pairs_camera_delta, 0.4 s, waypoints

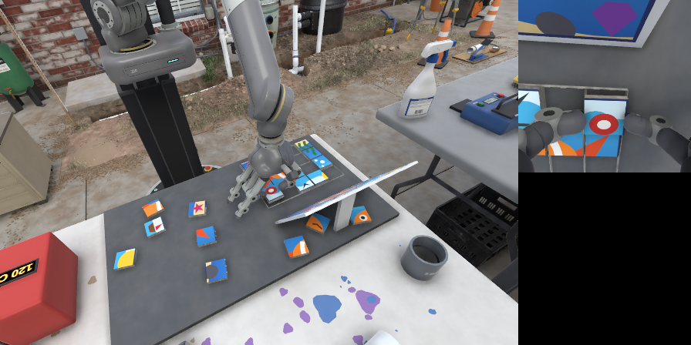R 38 56 738, 5 73 68, -89 34 -30, 39, tips 0 -32 158, 30 119 162, 0 31 161, -30 115 165. Base. Camera 590, -8 -72 -69

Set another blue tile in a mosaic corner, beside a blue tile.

position x=+2 y=+11 z=+10 rotation rx=+0.6 ry=-0.5 rz=+0.5 grip=-15 thumb thumb_x=+0 thumb_y=+2 thumb_z=-1 index index_x=+0 index_y=+0 index_z=+0 middle middle_x=+0 middle_y=-3 middle_z=-1 ring ring_x=+0 ring_y=+0 ring_z=+0
